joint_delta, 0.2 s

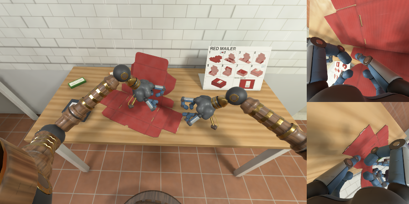R joints 63 62 -95 115 85 -61 -28, 611 -85 74, 9 66 -74, 22 72 66, 15, tips 0 0 179, 35 0 132, 0 34 132, -34 0 132. L joints 55 49 -77 113 68 -82 -24, 661 91 94, 19 -55 -81, -26 77 -58, 15, tips 0 0 179, 34 0 132, -1 -34 132, -35 0 132. Torso joints 267. Base. Camera 112 13 728, 64 11 -76, 17 -99 0

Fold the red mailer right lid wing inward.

R492442526554367436716501t500500500i500500500m500500500r500500500 L524505501496527476497501t500501501i500500500m500500500r500500500 B500500500
